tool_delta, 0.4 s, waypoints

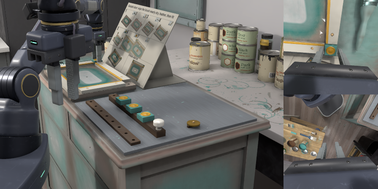R -141 243 658, -1 100 0, 62 1 78, 26. L -201 431 1636, 0 100 1, -46 0 89, 45. Base. Camera 480, 0 35 94, 100 1 0

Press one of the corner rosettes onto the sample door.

R500500500500500500500 L500500491 B500500500
